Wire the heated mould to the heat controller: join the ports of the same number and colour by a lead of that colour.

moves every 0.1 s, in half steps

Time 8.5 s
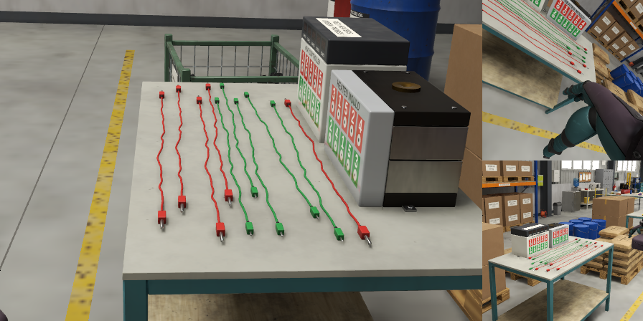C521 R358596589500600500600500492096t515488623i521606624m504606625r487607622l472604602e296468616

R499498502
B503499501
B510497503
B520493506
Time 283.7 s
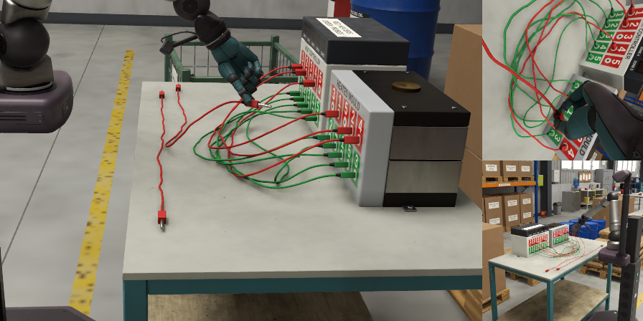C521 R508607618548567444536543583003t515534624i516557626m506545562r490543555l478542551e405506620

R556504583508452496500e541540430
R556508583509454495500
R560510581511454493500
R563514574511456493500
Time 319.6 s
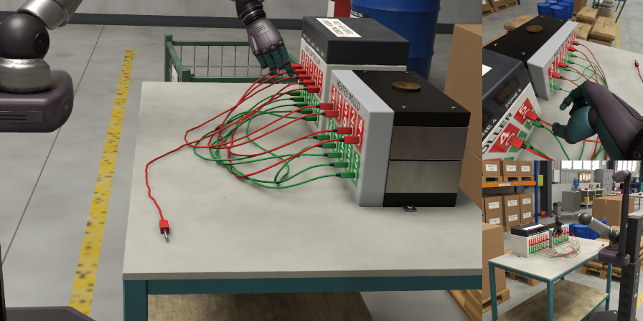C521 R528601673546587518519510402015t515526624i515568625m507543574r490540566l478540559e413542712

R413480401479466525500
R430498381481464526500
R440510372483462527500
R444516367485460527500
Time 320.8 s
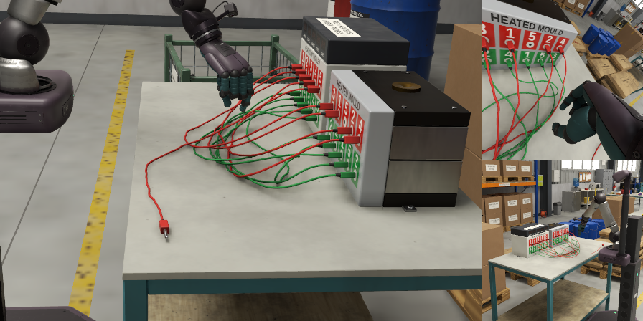C521 R498608609506600507576500435015t515526624i515568625m507543574r490540566l479539560e411506661

R452514392476466501500
R457512402474468499500
R461510413476472501500
R463510419476474501500
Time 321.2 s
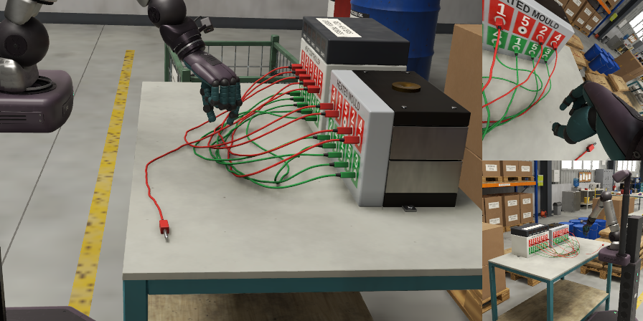C521 R492610594505600496586493449015t515526624i515568625m507543574r490540566l479539560e407503644

R465510426476478501500
R467510428473478501500
R465510429473478501500
R464510425472476502500
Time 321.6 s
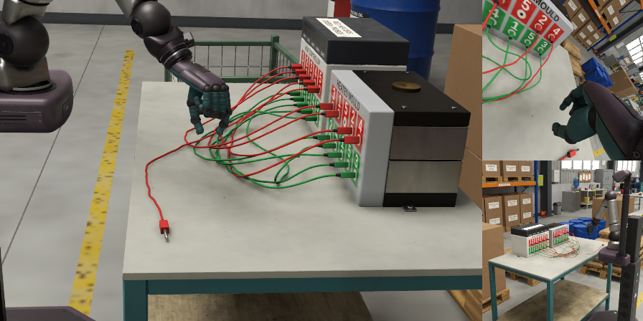C521 R486612580506598480592487464015t515526624i515568625m507543574r490540566l479539560e403503632

R461512415468474504500
R458512407465472505500
R456514403462470508500
R454516402462470508500
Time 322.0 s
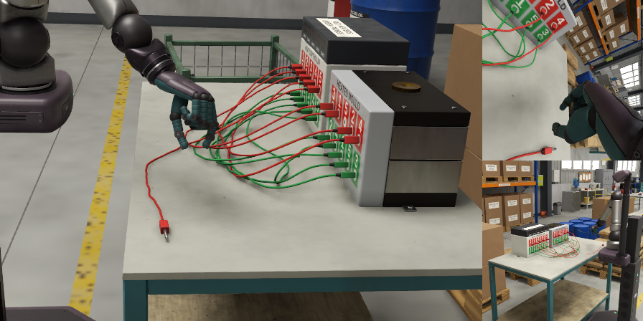C521 R480614564508592462597485483015t515526624i515568625m507543574r490540566l479539560e397505617

R453518401463470510500
R454524402463470510500
R455532405463468513500
R461550415464468514500
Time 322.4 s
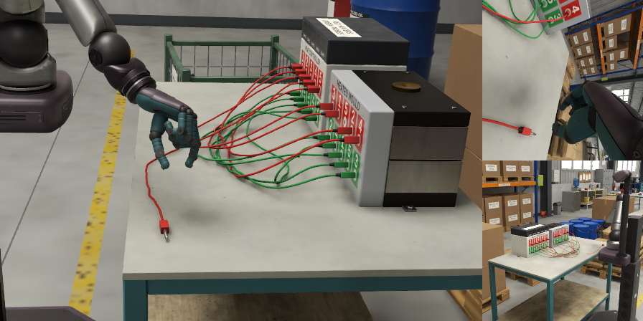C521 R473618547510582444599490503015t515526624i515568625m507543574r490540566l479539560e391509603

R469574435469470516500
R479588459474474512500
R487588481481478510500e524552437
R494570495486484507500e523540454
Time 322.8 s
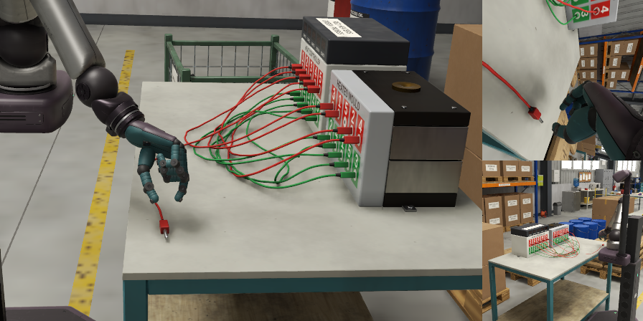C521 R470632540514574435598498519015t515526624i515568625m507543574r490540566l479539560e392518591

R497542500e516524474
Re509510489
hold
hold
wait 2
